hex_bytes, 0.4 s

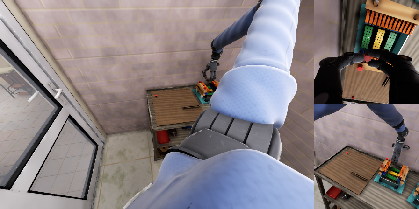R 502 571 932, -1 100 -1, 35 0 -94, 7, tips 0 -17 158, 15 13 159, -15 13 160. Base. Head -46 44. Camera 735, 0 71 71, 100 0 0

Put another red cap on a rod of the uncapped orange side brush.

C97875828800800800FFF800800800800800800800800800800800800800800
